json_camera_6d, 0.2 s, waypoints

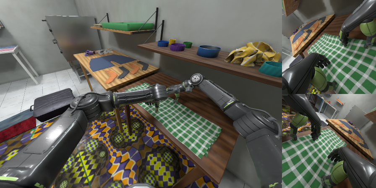R 208 39 681, -12 80 59, -81 -43 41, 59, tips 15 10 124, 21 84 125, 4 84 125, -13 85 122, -28 87 110. L 86 85 619, 9 78 62, 26 58 -77, 60, tips 15 -9 124, 21 -84 125, 4 -85 126, -13 -85 122, -28 -87 109. Base. Head 0 38. Camera 1240, 0 -79 -62
{"right": {"position": [0.208, 0.039, 0.681], "rotation": [-0.577, 0.430, -0.694, -0.807, -0.427, 0.407], "gripper": 0.059, "thumb": [0.015, 0.010, 0.124], "index": [0.021, 0.084, 0.125], "middle": [0.004, 0.084, 0.125], "ring": [-0.013, 0.085, 0.122], "little": [-0.028, 0.087, 0.110]}, "left": {"position": [0.086, 0.085, 0.619], "rotation": [0.962, -0.226, 0.151, 0.258, 0.585, -0.769], "gripper": 0.060, "thumb": [0.015, -0.009, 0.124], "index": [0.021, -0.084, 0.125], "middle": [0.004, -0.085, 0.126], "ring": [-0.013, -0.085, 0.122], "little": [-0.028, -0.087, 0.109]}, "base": [0.000, 0.000, 0.000], "head": [0.002, 0.664]}

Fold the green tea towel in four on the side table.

{"right": {"position": [0.217, 0.041, 0.691], "rotation": [-0.581, 0.431, -0.690, -0.810, -0.388, 0.440], "gripper": 0.059, "thumb": [0.015, 0.010, 0.124], "index": [0.021, 0.084, 0.125], "middle": [0.004, 0.084, 0.125], "ring": [-0.013, 0.085, 0.122], "little": [-0.027, 0.087, 0.110]}, "left": {"position": [0.093, 0.090, 0.630], "rotation": [0.962, -0.228, 0.151, 0.259, 0.586, -0.768], "gripper": 0.061, "thumb": [0.015, -0.009, 0.124], "index": [0.021, -0.084, 0.125], "middle": [0.004, -0.085, 0.126], "ring": [-0.013, -0.085, 0.122], "little": [-0.028, -0.087, 0.109]}, "base": [0.000, 0.000, 0.000], "head": [0.002, 0.662]}
